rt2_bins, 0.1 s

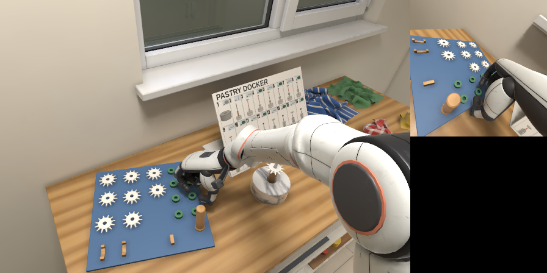R 654 25 40, -6 9 -99, 84 55 0, 19, tips 24 38 154, 24 95 156, 9 62 106, -14 57 94, -30 55 84. Base. Camera 165 193 725, 71 -28 -65, -33 -94 4

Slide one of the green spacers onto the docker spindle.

0 133 128 123 129 127 126 220 128 128 128 128 128 128 128 128 128 128 128 128 128 128 128 128 128 128
